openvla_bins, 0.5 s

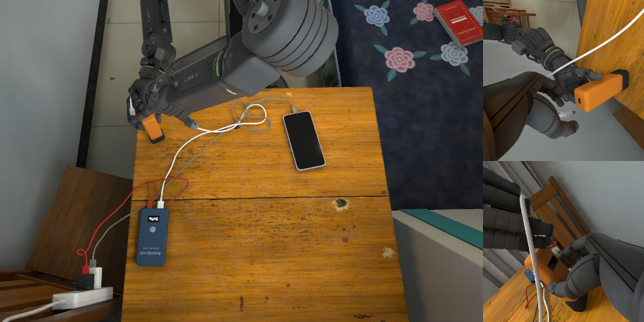R -232 -96 907, 41 91 -11, -91 39 -17, 30, tips 13 16 105, 20 59 105, 5 58 106, -8 35 48, -18 34 44. L -242 -116 842, -69 45 57, 4 81 -59, 32, tips 13 -17 104, 20 -62 105, 6 -61 105, -8 -34 55, -18 -33 50. Base. Camera 1551, 0 -34 -94

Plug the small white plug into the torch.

128 128 128 128 128 128 47 128 124 129 128 130 129 129 130 129 127 128 128 128 128 129 124 127 131 100 161 130 102 128 128 128 128 128 128 128 128 128 128 128 129 128 128 128 128 128 128
